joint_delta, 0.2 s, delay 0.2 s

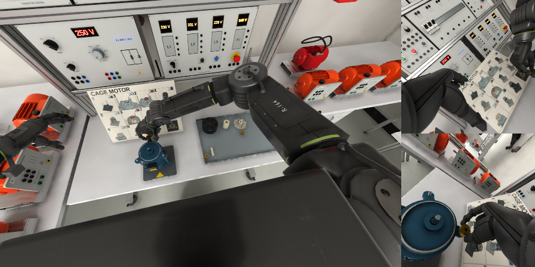R joints 82 3 -112 84 68 -32 25, 455 160 180, 0 0 -100, 34 94 0, 3, tips 2 29 105, 24 51 105, 5 38 58, -8 35 52, -18 34 47. L joints -27 51 39 123 84 -54 -22, 429 382 337, 38 -18 -91, -82 38 -42, 81, tips 13 10 103, 18 -89 104, 3 -90 105, -11 -90 102, -24 -88 86. Torso joints 797. Base. Camera 118 -11 720, 49 -10 -87, -20 -98 0

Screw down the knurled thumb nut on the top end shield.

R500500500500499500501497t513506497i492494497m500500500r500500500l500500500 Lt500500500 B500500500
